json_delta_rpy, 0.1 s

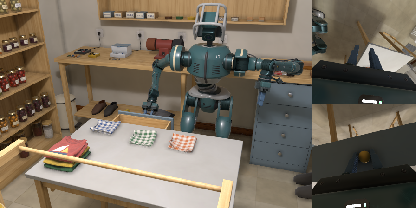R 277 -374 721, 80 0 -60, 1 100 0, 34. L 410 350 987, 26 -8 -96, 95 19 24, 29. Base. Camera 1990 285 1661, -86 -30 -41, -32 95 -2

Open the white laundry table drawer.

{"right": {"position": {"x": -1.1, "y": -0.5, "z": 0.7}, "grip": 0.47}}
